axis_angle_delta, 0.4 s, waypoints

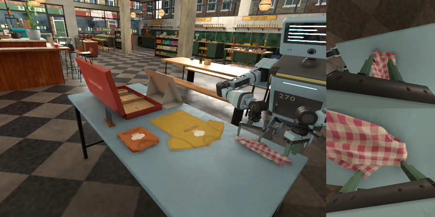R 466 -96 13, 0 1 -100, 38 -92 0, 109. L 525 130 63, 0 1 -100, 91 -41 0, 40. Base. Camera 1462 234 588, -59 -69 -41, -77 64 4

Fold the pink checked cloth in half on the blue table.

right position: 0.1 -0.4 -0.3; rotation: 0.52 0.50 -0.69 0.2; gripper: 10.9
left position: 0.0 0.0 0.0
base: 0.0 0.0 0.0
